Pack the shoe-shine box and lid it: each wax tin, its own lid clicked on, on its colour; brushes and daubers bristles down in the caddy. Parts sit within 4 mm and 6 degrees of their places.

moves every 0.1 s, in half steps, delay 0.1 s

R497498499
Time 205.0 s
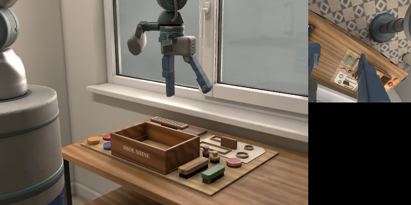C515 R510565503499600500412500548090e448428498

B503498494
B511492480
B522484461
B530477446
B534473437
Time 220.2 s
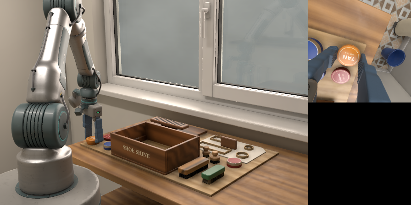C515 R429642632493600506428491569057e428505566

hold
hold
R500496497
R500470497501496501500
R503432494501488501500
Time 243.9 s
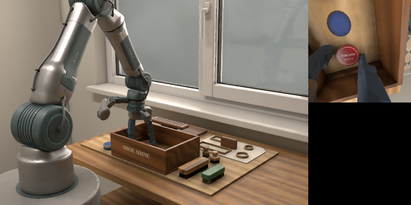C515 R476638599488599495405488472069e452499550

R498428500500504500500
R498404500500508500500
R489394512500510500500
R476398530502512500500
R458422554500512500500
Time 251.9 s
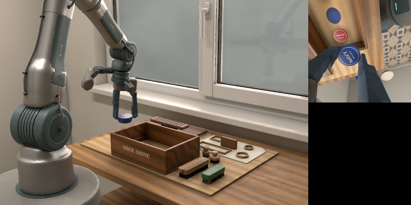C515 R468612599486599505403488478056e439488532

R595542459502518498500
R591546459502518496500
R577552468504518498500
R559556475504516498500
R534552484502512498500
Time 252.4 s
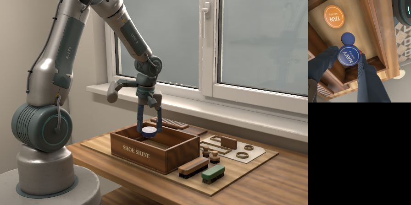C515 R488624591487599510401488493056e451492535

R514542492502508498500
R502522498
hold
hold
hold
hold
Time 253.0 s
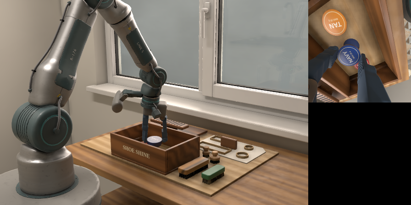C515 R490630590488599511401489496056e455494537

hold
R498498500
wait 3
R498510496
R498522494500500498500
R500528492
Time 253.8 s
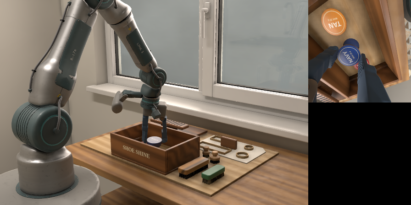C515 R490632590489599511401489496056e456495538

R500524492
R500518494
R498512494
R500506492
R500502488498500500500
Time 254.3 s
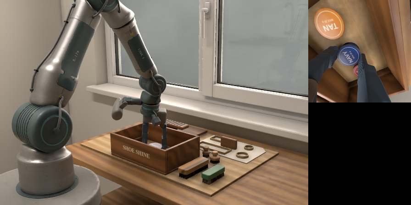C515 R490637588489599511401490496056e458496540

R500504494488500500500
R498508500476500499500
R498510504478500499500
R498508502
R498504498
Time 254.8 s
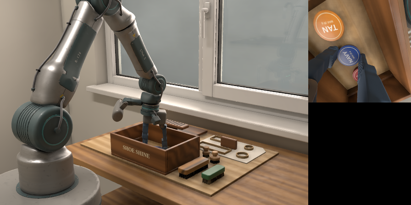C515 R490639588490599498401489498056e459499545

hold
hold
R500498500500500500500
hold
hold
hold
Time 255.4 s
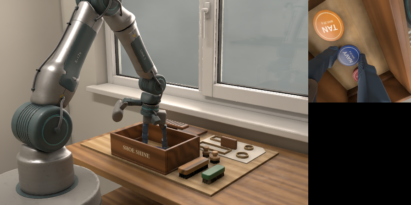C515 R490639588489599499401489497056e459499545

R500498498500500500500
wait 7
R500498498500500500512
hold
hold
hold
R498498500
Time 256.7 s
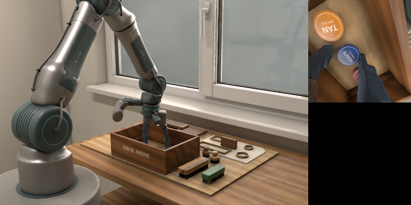C515 R490639588489599498401489497068e459499544

R496496500
R492490498502500500500
R494472498
R496450498
R504424496500510498500
R512410490500520498486
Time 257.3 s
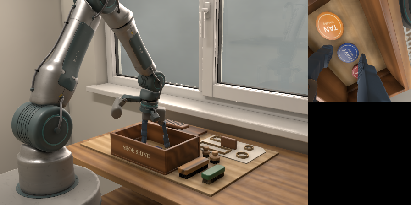C515 R489633588489599499401489498068e454495540

R533416476500530496500
R552438461500536496500
R573462449499538496500
R586478441499536494500
R592488436496536495500
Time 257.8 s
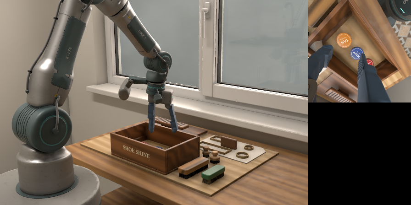C515 R501617580493600502404492525068e453490529

R592490434496536495500
R592490434498536494500
R587496437496536493500
R574518447496536493500
R556542462496536493500
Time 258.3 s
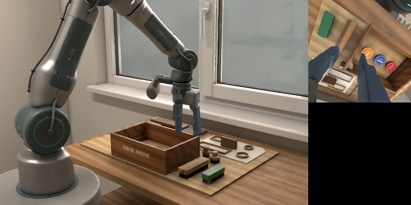C515 R524615564497600502416497554054e462493524

R532566477496530495500
R512576490497520497500
R500570497497510497500
R497550500
R497524500
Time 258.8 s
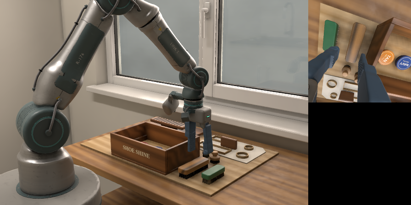C515 R530632560499600499428500569054e472499528

hold
R497498500
hold
hold
R499514499
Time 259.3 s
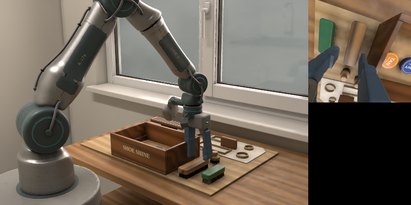C515 R530634560500600499428500569054e472500529

R497532497
R497540497
R497532500501500499460
R500516497501500499460
R500504494500500500460
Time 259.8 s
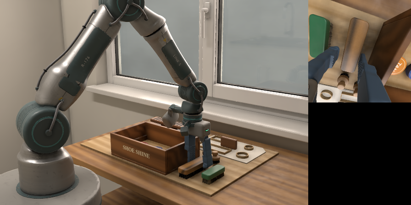C515 R530642560500600500428500569052e476503531

R501496496500500500460
R499498499500498500461
hold
hold
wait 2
R497472500500496500500
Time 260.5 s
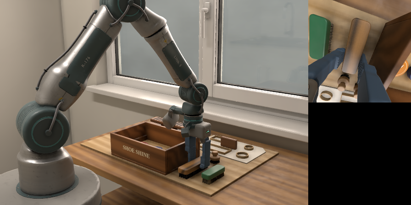C515 R530642559500600500427500569039e476503530

R497444500501488499500
R499410501501470499500
R500394506501454499500
R505390519502442499500
R509398532502438499500
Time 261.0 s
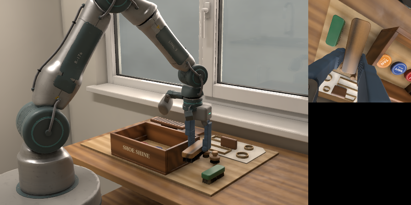C515 R531621561501600502411500545039e466495525

R517418552503436501500
R524438570503436501500
R531462589502438500500
R534480600502440500500
R535496607502440500500
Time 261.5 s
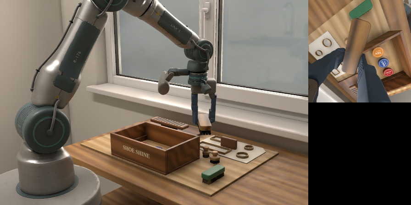C515 R538608579499600503400499492039e467498531

R536510605504440500500
R532532595504440499500
R525552578504440499500
R517570554504442500500
R511576533504448500500
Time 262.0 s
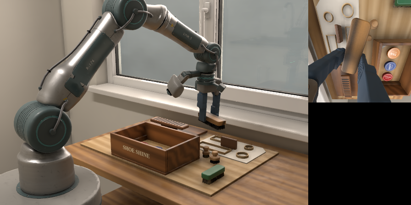C515 R545617601495600504418498443039e479512545

R504566515503462499500
R501548506501476498500
R499524499501488499500
hold
R499498499
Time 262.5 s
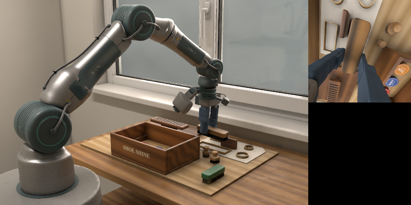C515 R546629603494600505431500427039e483518548

hold
hold
R499514499500502500500
R499528499
R499536499
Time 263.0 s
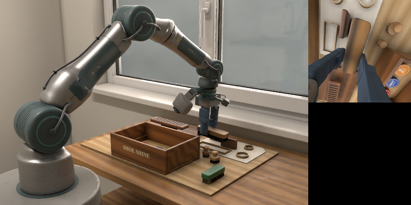C515 R546632603494600505431499428039e484519549

R499530499
R499524499
R500518497
R503508494
R506502492499500499500
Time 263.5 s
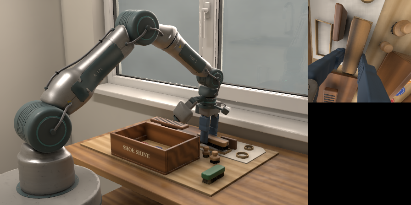C515 R546638602494600505431499428039e486522550

R503506494494500494500
R499512499490500490500
R494514503492500491500
R496510501
hold
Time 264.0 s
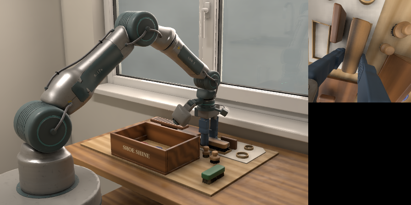C515 R547641602499600500431499428039e485523552

hold
hold
R499498499500500500512
hold
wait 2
R496496499
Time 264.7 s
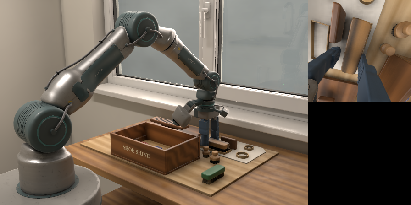C515 R547641602499600500431499428051e485523552

R494492497
R496476496
R496452496
R497434483
R500428458
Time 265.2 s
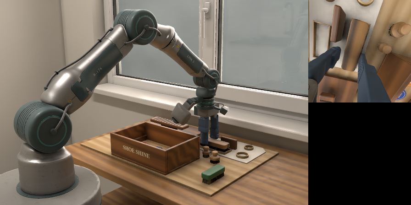C515 R546635601499600500431499428051e482518550

R502448425500500500485
R504482401500498500500
R504512393
R505520395
R504516414
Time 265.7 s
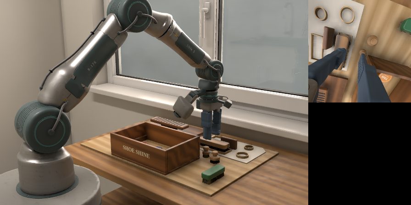C515 R547629581499600500431500427036e481509537

R502510435
R501506460
R499500482
hold
hold
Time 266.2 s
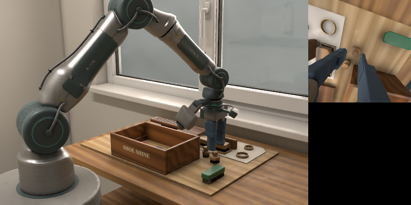C515 R548631569499600500431500427036e482508533

R497498500
R497500500
R497514500
R497528500
R497536500
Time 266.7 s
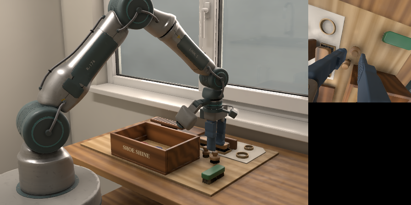C515 R548633569499600500431499427036e483509534

R499530501500500500464
R500516503
R501504504
hold
hold
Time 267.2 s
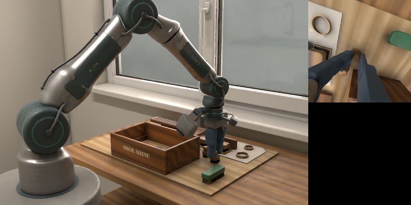C515 R548639569499600500431499427018e485512535

hold
hold
R504480502
R514464506
R539458515497500503500
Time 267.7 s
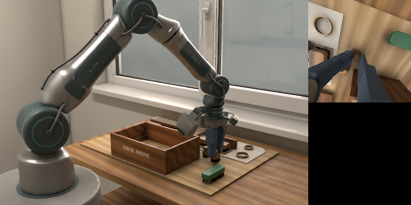C515 R550636570499600500431499427018e484511535

R563466525496500504500
R580472531494500506500
R580472530496500504500
R572474527494500503500
R562476522496500501500
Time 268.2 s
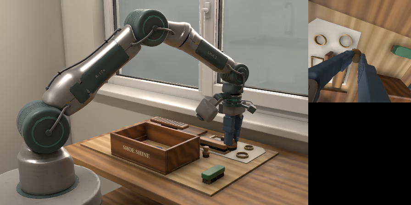C515 R568629577494600495432492427018e494524539

R547482518496500501500
R533486512
R516492507500500500500
hold
hold
